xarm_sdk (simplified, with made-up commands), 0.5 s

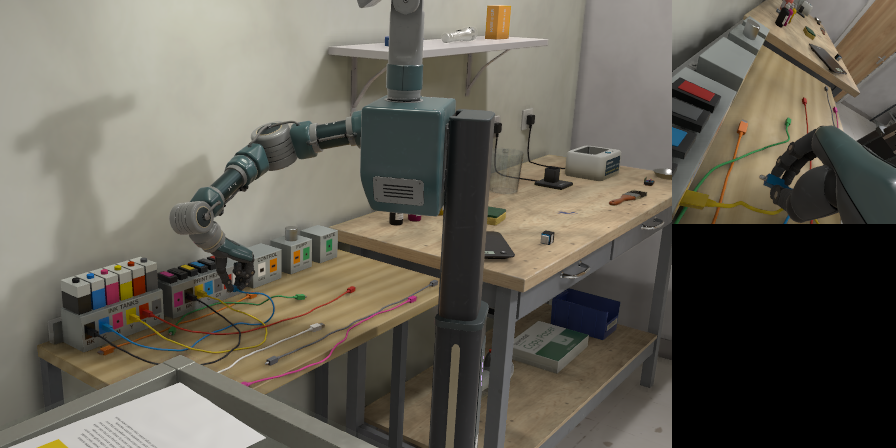R 423 51 78, 2 -8 -100, -60 -80 5, 5, tips 15 37 124, 23 57 125, 6 57 125, -10 43 56, -22 42 51. Base. Camera -288 1610 746, 28 -92 -29, -96 -29 2
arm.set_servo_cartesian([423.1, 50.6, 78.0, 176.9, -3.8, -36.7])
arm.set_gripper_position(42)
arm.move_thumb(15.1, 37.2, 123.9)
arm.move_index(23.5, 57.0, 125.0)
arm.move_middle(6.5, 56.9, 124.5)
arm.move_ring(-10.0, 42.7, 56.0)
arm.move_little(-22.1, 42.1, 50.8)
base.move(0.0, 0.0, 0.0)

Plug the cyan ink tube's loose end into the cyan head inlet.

arm.set_servo_cartesian([461.2, 29.6, 56.3, 177.3, -4.0, -31.3])
arm.set_gripper_position(0)
arm.move_thumb(18.6, 60.0, 113.9)
arm.move_index(21.3, 44.9, 120.0)
arm.move_middle(5.5, 45.5, 118.6)
arm.move_ring(-10.3, 42.7, 55.9)
arm.move_little(-21.6, 41.9, 51.0)
base.move(0.1, 0.0, 0.0)
